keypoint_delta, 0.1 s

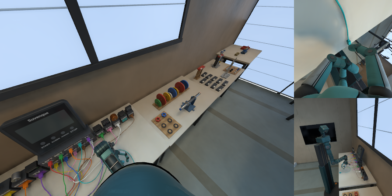R -152 772 147, 58 80 -16, 78 -60 -19, 37, tips 0 30 106, 22 13 152, -22 13 152. Base. Head -8 45. Camera 848, 0 71 70, 100 0 0

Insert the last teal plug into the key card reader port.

R527505509499496483487500472t500500500i500500500m500500500 B500500500
